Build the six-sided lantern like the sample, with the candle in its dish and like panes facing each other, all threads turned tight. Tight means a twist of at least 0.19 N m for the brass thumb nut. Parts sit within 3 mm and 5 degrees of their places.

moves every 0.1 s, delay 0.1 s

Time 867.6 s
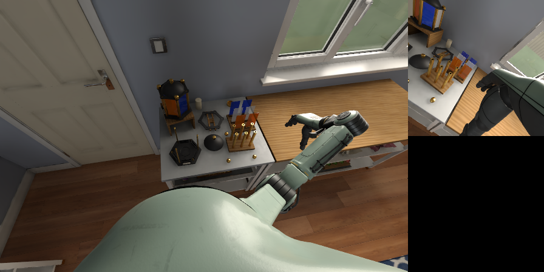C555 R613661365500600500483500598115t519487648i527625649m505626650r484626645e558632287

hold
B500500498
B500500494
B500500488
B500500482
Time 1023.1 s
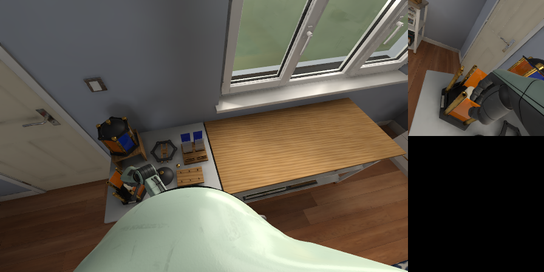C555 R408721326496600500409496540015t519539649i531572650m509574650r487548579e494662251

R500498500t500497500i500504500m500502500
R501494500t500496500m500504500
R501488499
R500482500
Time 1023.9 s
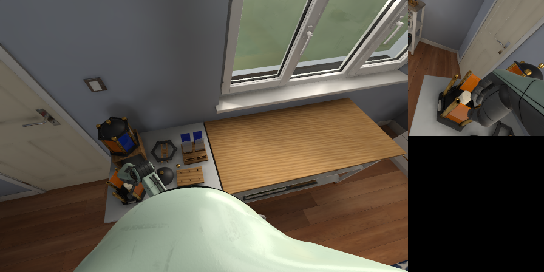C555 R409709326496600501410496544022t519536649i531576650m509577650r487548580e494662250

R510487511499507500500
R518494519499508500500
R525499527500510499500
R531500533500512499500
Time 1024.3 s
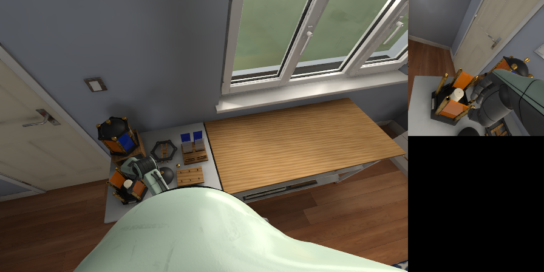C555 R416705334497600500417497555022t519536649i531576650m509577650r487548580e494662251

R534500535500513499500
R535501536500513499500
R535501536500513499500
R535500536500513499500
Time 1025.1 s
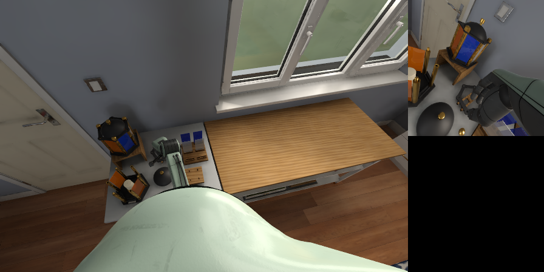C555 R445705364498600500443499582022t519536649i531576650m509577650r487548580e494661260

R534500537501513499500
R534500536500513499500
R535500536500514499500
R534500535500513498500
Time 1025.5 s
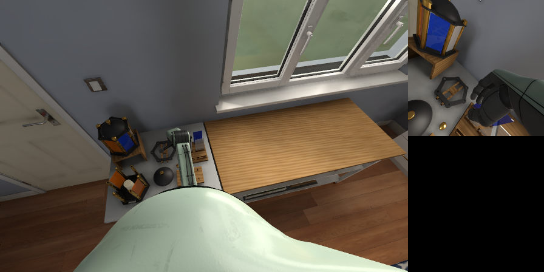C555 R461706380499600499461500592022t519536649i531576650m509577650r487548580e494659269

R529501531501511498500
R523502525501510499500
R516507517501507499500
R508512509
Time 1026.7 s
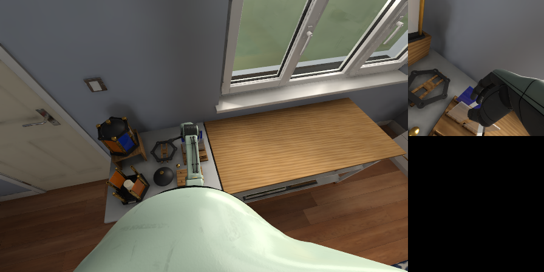C555 R475712394500600499478501598022t519536649i531576650m509577650r487548580e495656280

R500516500
R500519500
R500516500
R500510500
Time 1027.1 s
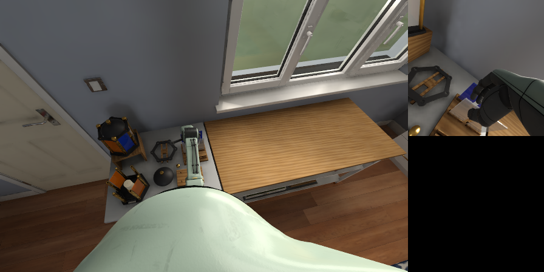C555 R475719394500600499478501598022t519536649i531576650m509577650r487548580e495656280

R500505500
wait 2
Rt500503500i500499500m500498500
Rt500506500i500496500m500494500
Rt500506500
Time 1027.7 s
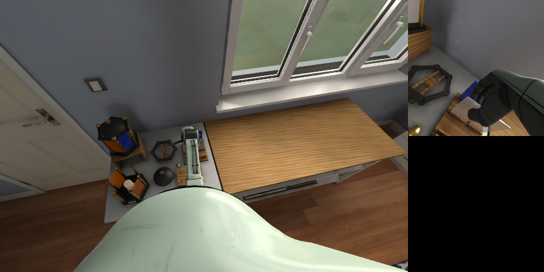C555 R475721394500600499478501598021t519536649i531576650m509577650r487548580e495656281

Rt500506500i500496500m500494500
Rt500505500i500496500m500494500
Rt500505500i500496500m500494500
Rt500505500i500495500m500494500
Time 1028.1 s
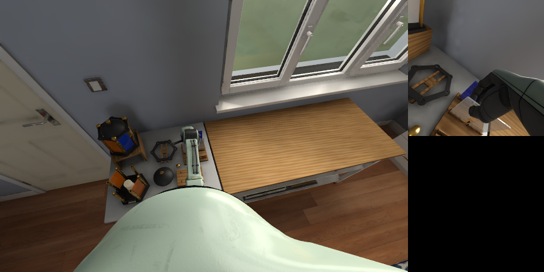C555 R475721394500600499478501598008t519543649i531571650m509569650r487548580e495656281

Rt500505500i500495500m500495500
Rt500500499i500495500m499499499
Rt500500499i500495500
Rt501507498i500499499m499496498
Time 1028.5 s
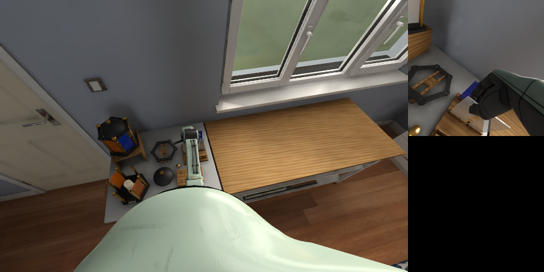C555 R475721394500600499478501598001t519545650i531566650m509565651r487548580e495656281

Rt501513497i499498499m500493498r500501497
Rt502517495i499497498m500492497r500500496
Ri499495498m499492497
R500499500i499494497m499491496r500500497
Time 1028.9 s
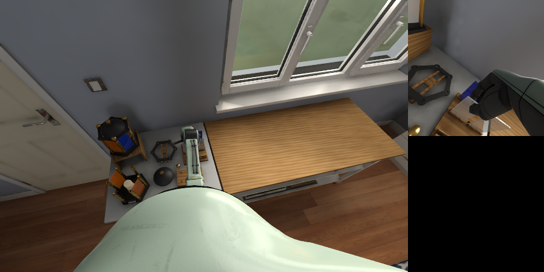C555 R475721394500600499478501598000t519547649i531566650m509565651r487549577e495656281

R500495500r500500497
R499489500r500500497
R496481499r500500497
R490474499500501500500r500501497
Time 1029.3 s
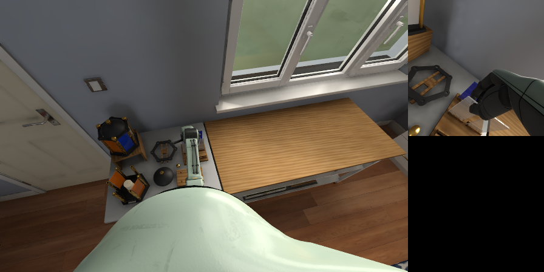C555 R474719394500600499478501598000t519547649i531566649m509565651r487548573e495656280

R480471498
R470471498t501514495r500501497
R464470497501500500500
R461469497
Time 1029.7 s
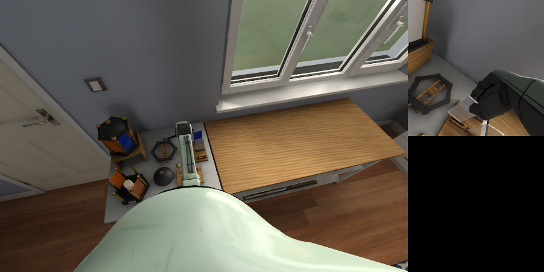C555 R466707393500600500479500598000t520547649i531566649m509564651r487550570e492656280

R461468496500501500500r500501498
R461467496
R461467497500501501500
R461468497
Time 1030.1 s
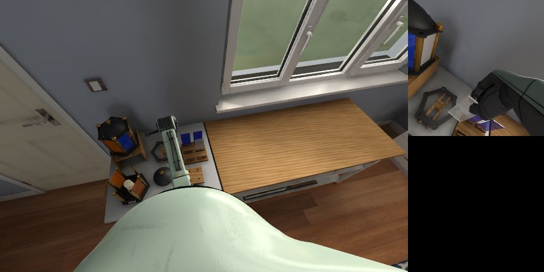C555 R449693392501600501480499598000t520547649i531566649m509564651r487551568e486654283

R462469496
R463472495501500500500
R464480492
R464491487
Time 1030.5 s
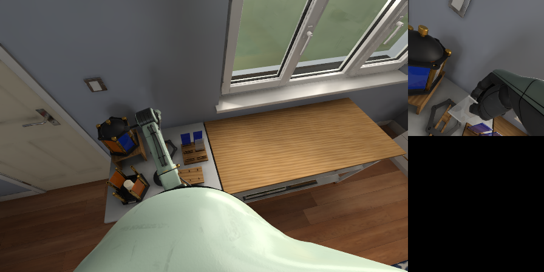C555 R432679390500600502481498598000t520547649i531566649m509564651r487551567e478651287

R466504482500501501500
R469514479
R470522475
R470527472501500500500
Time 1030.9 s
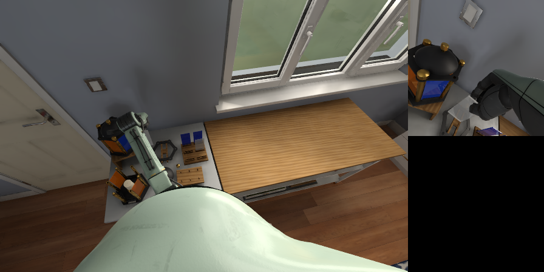C555 R417680383500600502482498598000t520547649i531566649m509564651r487551567e472650284

R470529470
R470529470
R470529471501501501500
R470528472
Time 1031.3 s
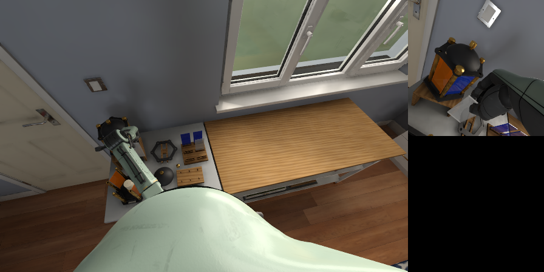C555 R403692370500600503482497598000t520547649i531566649m509564651r487551567e470653277

R471527472
R474525475
R481521481
R488516488500501501500
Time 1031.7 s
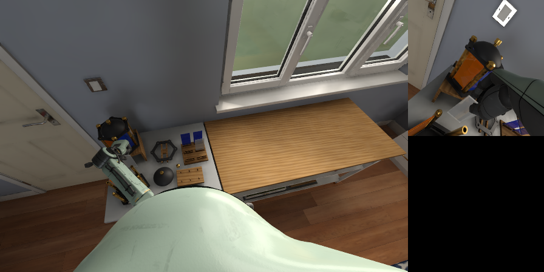C555 R391705358500600504483496598000t520547649i531566649m509564651r487551567e466653272

R493512493
R497510497500500500500t500514496m499492496r500501500
R500509499
R500507500
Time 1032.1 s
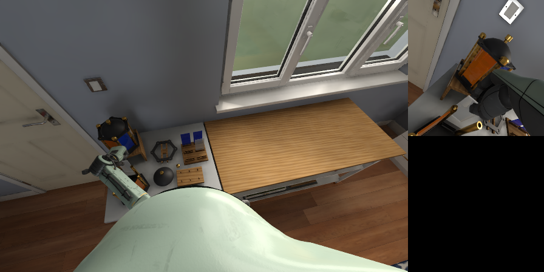C555 R387711355500600504484496599000t520547649i531566649m509564651r487551567e464653270

R500505500
R500503500
R500502500
R500501500
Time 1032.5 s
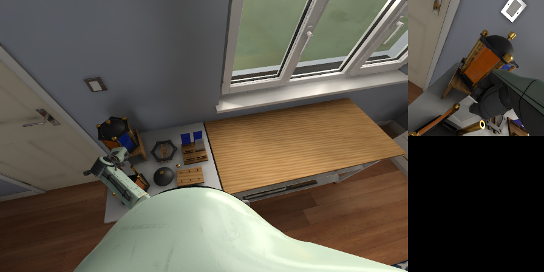C555 R387714355499600504484496599000t519547649i531566649m509564651r487552567e464653271

R500500500
hold
hold
R501500499
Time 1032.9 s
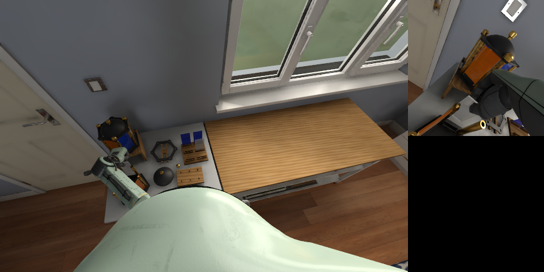C555 R387714355499600504484496599000t519547649i531566649m509564651r487552567e464653271

R501500497500499499500
R501500496500498499500
R501499495500498499500
R501500494500498499500
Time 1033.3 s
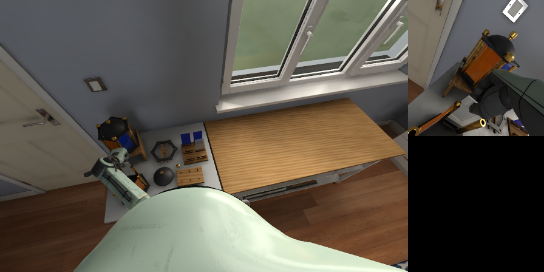C555 R387714354500600504482496598000t519547649i531566649m509564651r487552567e465653270

R500500494500497499500
R501500495500497499500
R501499495500498498500
R501500495499498498500
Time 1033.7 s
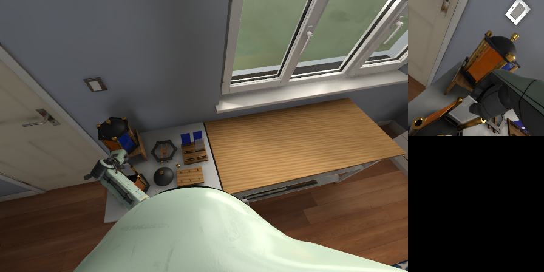C555 R387714351502600504478496597000t519547649i531566649m509564651r487552567e466654269

R501502495499498499500
R501504496500499499500
R501504497
R501505499500499500500
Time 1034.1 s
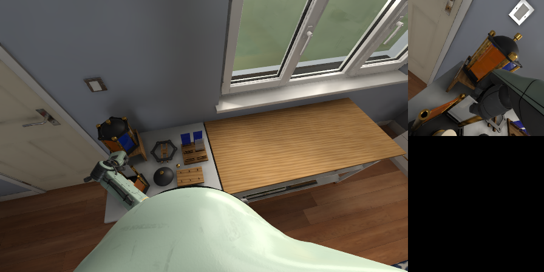C555 R388715349504600504476497597000t519547649i531566649m509564651r487552567e466654268

R500506500
R500505500
R500504500
R500505500
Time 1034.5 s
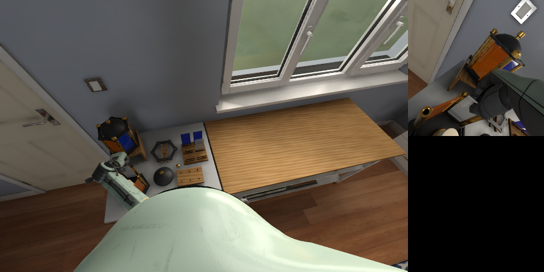C555 R388718349504600504475497597000t519547649i531566649m509564651r487552567e467654268

R500505500
R501505500
R501505500
R500504500
